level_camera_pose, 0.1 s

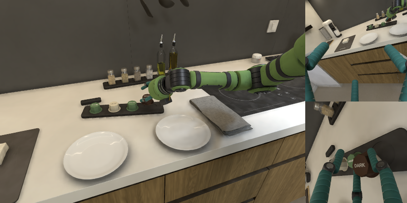R -34 365 666, -51 58 64, 86 41 31, 49. L 113 153 -105, -56 8 83, 83 -5 56, 102. Camera 448, -1 51 86, 100 2 0
R491591416449558564586541531049 L528538224444508583583495556102

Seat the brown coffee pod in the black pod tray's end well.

R494595421451558565586541530039 L528538224444509583583495556102
